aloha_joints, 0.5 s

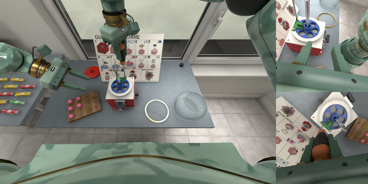R joints 122 -4 -106 70 147 -98 43, 498 68 294, 0 1 -100, -83 55 0, 29. L joints 104 82 -106 120 153 -63 123, 389 226 236, -2 -80 -60, -100 2 0, 46. Torso joints 279. Base. Head 0 60. Camera 157 0 557, 50 0 -86, -1 -100 0
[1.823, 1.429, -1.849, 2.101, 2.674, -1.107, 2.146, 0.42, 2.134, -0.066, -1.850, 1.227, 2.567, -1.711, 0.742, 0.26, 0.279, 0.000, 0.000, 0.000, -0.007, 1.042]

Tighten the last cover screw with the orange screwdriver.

[1.823, 1.429, -1.849, 2.100, 2.674, -1.107, 2.146, 0.42, 2.183, -0.087, -1.927, 1.231, 2.619, -1.642, 1.811, 0.17, 0.279, 0.000, 0.000, 0.000, -0.007, 1.042]
